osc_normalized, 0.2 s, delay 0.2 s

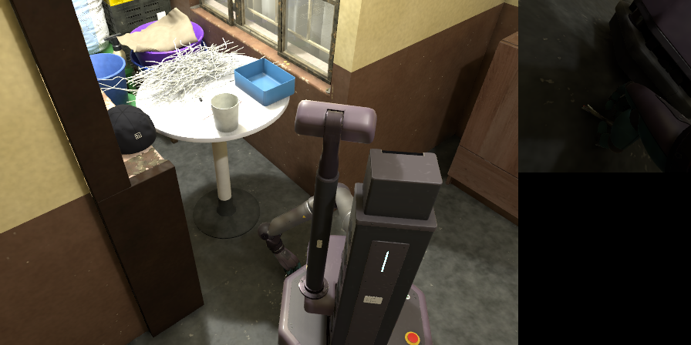R 298 242 15, 0 -1 -100, -46 -89 1, 13, tips 17 27 106, 17 66 108, 6 43 74, -10 40 65, -21 39 59. Camera -778 197 1629, 72 12 -69, 14 -99 -2

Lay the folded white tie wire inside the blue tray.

[0.000, -0.003, -0.001, 0.000, 0.000, 0.000, 0.70, 0.000, 0.000, 0.000, 0.000, 0.000, 0.000, 0.000, 0.000, 0.000, 0.000, 0.000, 0.000, 0.000, 0.000, 0.000]
